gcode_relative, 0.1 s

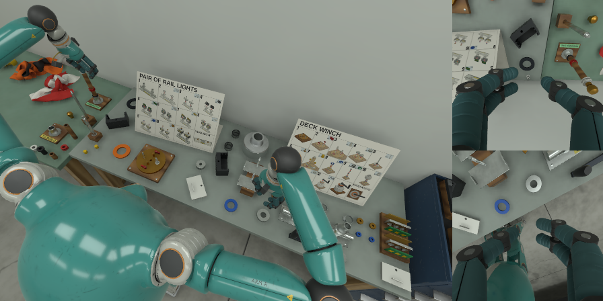R 309 -382 261, 1 0 -100, -43 -90 -1, 22, tips 0 -20 145, 12 19 146, -12 19 146. L 493 435 333, 23 0 -97, 1 100 0, 30, tips 0 27 146, 12 -20 147, -12 -20 147. Base. Camera -29 -316 954, 54 14 -83, 37 -92 9

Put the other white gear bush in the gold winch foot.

T1 G91 G1 X0.0 Y0.0 Z0.0 A0.0 B0.0 C0.0 S21.8
T2 G91 G1 X0.0 Y0.0 Z0.0 A0.0 B0.0 C0.0 S15.3
T2 M100 (thumb) 0.0 -1.3 0.0
T2 M100 (index) 0.0 0.9 0.0
T2 M100 (middle) 0.0 0.9 0.0
M100 (base) 5.2 0.1 0.0
